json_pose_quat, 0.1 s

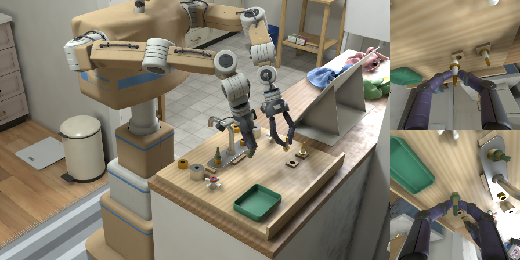R 568 -66 148, 15 25 -96, -83 55 1, 8, tips 0 -12 146, 0 13 146. L 607 94 108, 51 -16 -84, 30 95 0, 8, tips 0 13 145, 0 -12 146. Base. Camera 1218 -1111 960, -55 65 -52, 76 65 0
{"right": {"position": [0.568, -0.066, 0.148], "rotation": [0.124, -0.468, 0.872, 0.075], "gripper": 0.008, "thumb": [0.000, -0.012, 0.146], "index": [0.000, 0.013, 0.146]}, "left": {"position": [0.607, 0.094, 0.108], "rotation": [0.277, 0.147, 0.949, -0.042], "gripper": 0.008, "thumb": [0.000, 0.013, 0.145], "index": [0.000, -0.012, 0.146]}, "base": [0.000, 0.000, 0.000]}

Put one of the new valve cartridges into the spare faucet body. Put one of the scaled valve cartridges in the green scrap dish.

{"right": {"position": [0.590, -0.098, 0.136], "rotation": [0.138, -0.352, 0.925, 0.046], "gripper": 0.000, "thumb": [0.000, 0.001, 0.140], "index": [0.000, -0.006, 0.137]}, "left": {"position": [0.561, 0.088, 0.109], "rotation": [0.272, 0.168, 0.946, -0.048], "gripper": 0.000, "thumb": [0.000, 0.001, 0.140], "index": [0.000, 0.006, 0.138]}}
